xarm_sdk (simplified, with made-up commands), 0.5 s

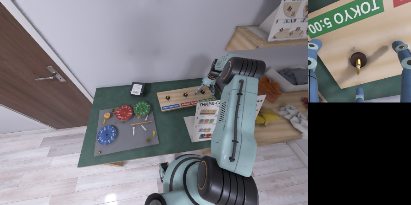R 569 -298 57, 0 1 -100, 70 71 0, 142, tips 0 -83 146, 65 37 149, -68 39 148. Base. Head -7 56. Camera 40 200 733, 56 -7 -83, -13 -99 0
arm.set_servo_cartesian([569.1, -297.6, 56.8, 179.7, -0.2, 135.5])
arm.set_gripper_position(850)
arm.move_thumb(0.0, -83.4, 146.2)
arm.move_index(65.4, 37.5, 149.0)
arm.move_middle(-67.7, 39.2, 148.1)
base.move(0.0, 0.0, 0.0)
head.move(-7.3, 55.7)

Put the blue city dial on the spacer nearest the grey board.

arm.set_servo_cartesian([550.6, -204.8, 92.6, 179.8, -0.4, 144.9])
arm.set_gripper_position(847)
arm.move_thumb(0.0, -81.7, 146.8)
arm.move_index(70.4, 40.5, 147.0)
arm.move_middle(-71.4, 41.2, 146.7)
